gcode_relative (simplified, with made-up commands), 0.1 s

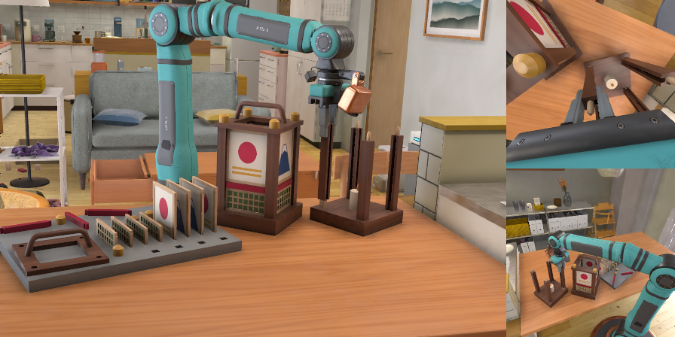R 523 211 236, 0 0 -100, -30 95 0, 22. Camera 1846 -696 519, -86 45 -24, 46 89 3

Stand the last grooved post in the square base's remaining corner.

G91 G1 X-0.2 Y0.0 Z-2.5 A0.0 B0.0 C0.0 S0.0
